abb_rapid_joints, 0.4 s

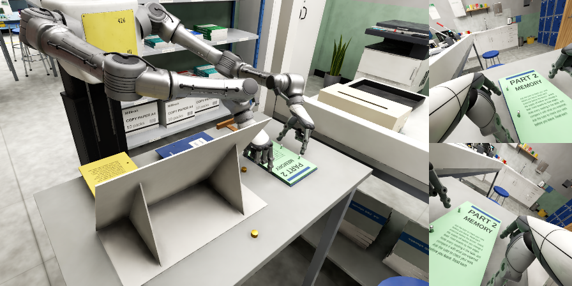R joints 81 18 -76 56 -133 69 -96, 768 45 29, 4 8 -100, 95 -32 2, 66, tips 9 -8 133, 19 101 137, 7 47 81, -11 43 72. L joints 50 36 -34 70 64 -56 21, 813 218 28, -8 -39 -92, -98 20 0, 67, tips 9 9 133, 20 -100 137, 6 -47 81, -11 -43 71. Torso joints 722. Base. Camera 1054 -636 565, -48 69 -55, 81 59 4
T_ROB_R: MoveAbsJ [81.0,17.7,-76.4,56.1,-132.6,68.7,-96.4], vmax, fine, tool0;
T_ROB_R: g_MoveTo 65.8;
T_ROB_R: Set_thumb [9.1,-8.1,133.1];
T_ROB_R: Set_index [18.6,100.5,137.4];
T_ROB_R: Set_middle [6.5,47.2,80.6];
T_ROB_R: Set_ring [-10.9,43.4,71.5];
T_ROB_L: MoveAbsJ [49.9,36.1,-34.2,70.1,64.1,-56.3,21.3], vmax, fine, tool0;
T_ROB_L: g_MoveTo 66.6;
T_ROB_L: Set_thumb [8.9,9.2,133.3];
T_ROB_L: Set_index [19.9,-99.9,137.3];
T_ROB_L: Set_middle [6.5,-47.2,80.6];
T_ROB_L: Set_ring [-10.9,-43.4,71.5];
Set_torso [722.5];
Set_base [0.0,0.0,0.0];

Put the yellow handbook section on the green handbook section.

T_ROB_R: MoveAbsJ [84.0,20.0,-75.4,58.9,-129.8,71.7,-97.5], vmax, fine, tool0;
T_ROB_R: g_MoveTo 73.4;
T_ROB_R: Set_thumb [9.3,-10.6,133.3];
T_ROB_R: Set_index [16.7,112.3,134.0];
T_ROB_R: Set_middle [6.3,46.9,81.1];
T_ROB_R: Set_ring [-10.3,43.1,71.3];
T_ROB_L: MoveAbsJ [51.9,38.1,-33.1,73.0,64.9,-60.1,23.5], vmax, fine, tool0;
T_ROB_L: g_MoveTo 73.3;
T_ROB_L: Set_thumb [8.9,10.2,133.3];
T_ROB_L: Set_index [16.1,-112.0,134.1];
T_ROB_L: Set_middle [6.2,-46.9,81.1];
T_ROB_L: Set_ring [-10.3,-43.2,71.3];
Set_base [-0.2,0.0,0.0];
